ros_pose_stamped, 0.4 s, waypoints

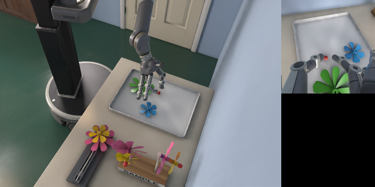R 583 -340 56, 46 -39 -80, -59 -80 5, 24, tips 0 -25 176, 30 124 157, 0 22 178, -30 122 159. Camera 546 -1182 1120, -4 59 -80, 99 13 5
pose: {position: {x: 0.5832, y: -0.3399, z: 0.0556}, orientation: {x: 0.903, y: -0.289, z: 0.293, w: 0.124}}
gripper: {position: 0.0238}
thumb: {thumb_x: 0.0000, thumb_y: -0.0247, thumb_z: 0.1759}
index: {index_x: 0.0303, index_y: 0.1244, index_z: 0.1571}
middle: {middle_x: 0.0000, middle_y: 0.0224, middle_z: 0.1781}
ring: {ring_x: -0.0303, ring_y: 0.1221, ring_z: 0.1593}

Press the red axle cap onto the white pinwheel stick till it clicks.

pose: {position: {x: 0.5856, y: -0.3362, z: 0.0515}, orientation: {x: 0.903, y: -0.289, z: 0.293, w: 0.121}}
gripper: {position: 0.0239}
thumb: {thumb_x: 0.0000, thumb_y: -0.0245, thumb_z: 0.1759}
index: {index_x: 0.0303, index_y: 0.1245, index_z: 0.1570}
middle: {middle_x: 0.0000, middle_y: 0.0223, middle_z: 0.1782}
ring: {ring_x: -0.0303, ring_y: 0.1260, ring_z: 0.1555}
